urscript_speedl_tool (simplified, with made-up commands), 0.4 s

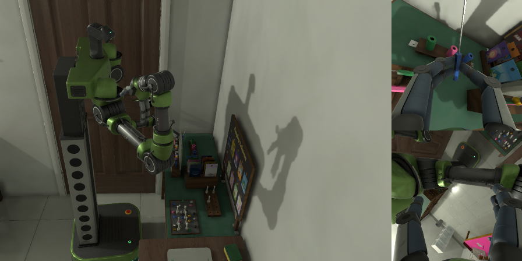R -191 662 1105, -29 90 31, 70 43 -58, 126, tips 0 -75 146, 12 74 147, -12 74 147. L 18 1342 1848, 87 48 -13, 10 -43 -90, 6, tips 0 12 145, 12 -11 146, -12 -11 147. Base. Camera 2165, 5 56 82, 100 -9 0

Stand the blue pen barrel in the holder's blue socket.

right: speedl(in_tool([0.000, 0.000, 0.000, 0.00, 0.00, 0.00]), a=5)
right: rq_move(0)
right: set_thumb([0.000, 0.000, 0.000])
right: set_index([0.000, 0.000, 0.000])
right: set_middle([0.000, 0.000, 0.000])
left: speedl(in_tool([0.048, 0.073, 0.073, -0.56, 0.31, 0.84]), a=5)
left: rq_move(255)
left: set_thumb([0.000, 0.000, 0.000])
left: set_index([0.000, 0.000, 0.000])
left: set_middle([0.000, 0.000, 0.000])
set_base([0.000, 0.000, 0.000])
